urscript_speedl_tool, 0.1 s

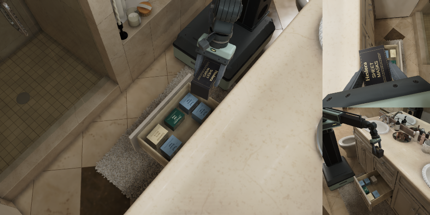R 102 896 540, -17 95 -28, -86 0 51, 66. Camera 1576, -5 90 43, 100 6 0

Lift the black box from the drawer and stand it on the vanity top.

speedl(in_tool([0.093, -0.211, 0.034, 0.21, -0.02, -0.55]), a=5)
rq_move(125)
